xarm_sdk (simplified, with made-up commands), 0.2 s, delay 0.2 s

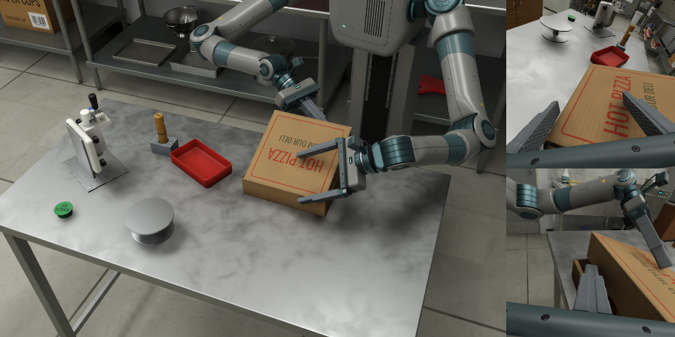R 557 148 91, 21 90 -38, 98 -21 5, 0. L 754 197 85, 29 -80 -52, -72 -54 43, 115. Base. Camera 1592 755 1030, -56 -49 -67, -62 78 -5
right.set_servo_cartesian([557.3, 147.8, 91.5, 172.4, -67.7, 85.1])
right.set_gripper_position(0)
left.set_servo_cartesian([754.4, 196.9, 85.4, 140.4, -47.7, -21.9])
left.set_gripper_position(765)
base.move(0.0, 0.0, 0.0)

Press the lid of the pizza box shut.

right.set_servo_cartesian([558.1, 146.9, 85.5, 143.8, -62.3, 116.0])
left.set_servo_cartesian([751.9, 196.5, 74.2, 148.3, -53.8, -27.9])
left.set_gripper_position(764)
